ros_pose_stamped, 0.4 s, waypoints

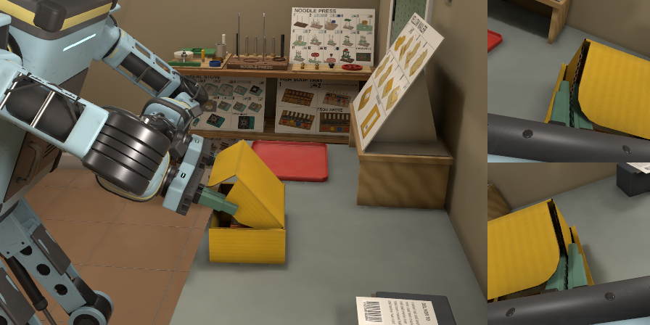R 469 -103 113, 93 0 -35, -2 -100 -6, 2. L 459 91 115, 93 9 -36, 12 -99 7, 2. Base. Camera 608 -1147 610, -10 93 -36, 99 11 1
right_pose: {position: {x: 0.4686, y: -0.1029, z: 0.1130}, orientation: {x: -0.823, y: 0.028, z: -0.568, w: 0.020}}
right_gripper: {position: 0.0020}
left_pose: {position: {x: 0.4591, y: 0.0906, z: 0.1145}, orientation: {x: -0.823, y: -0.069, z: -0.564, w: 0.006}}
left_gripper: {position: 0.0020}
base: {forward: 0.0000, left: 0.0000, turn_left: 0.000}

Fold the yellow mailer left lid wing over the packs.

right_pose: {position: {x: 0.4634, y: -0.1045, z: 0.0977}, orientation: {x: -0.780, y: -0.002, z: -0.626, w: 0.019}}
right_gripper: {position: 0.0002}
left_pose: {position: {x: 0.4527, y: 0.0919, z: 0.0980}, orientation: {x: -0.784, y: -0.035, z: -0.620, w: 0.006}}
left_gripper: {position: 0.0007}
base: {forward: -0.0001, left: 0.0000, turn_left: 0.000}
